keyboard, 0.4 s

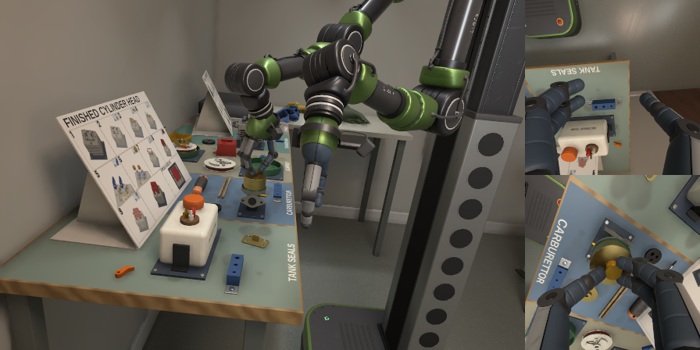R 10 308 888, -7 100 -4, -83 -8 -55, 11, tips 0 -16 144, 12 13 145, -12 11 145. L 102 250 550, 0 100 0, -22 0 -97, 68, tips 0 43 145, 12 -42 147, -12 -42 147. Base. Camera 426, 3 34 94, 100 -9 0

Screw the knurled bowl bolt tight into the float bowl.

R> d1 s2 e48 x11 thumb 0 3 -2 index 0 -2 -1 middle 0 -2 -1
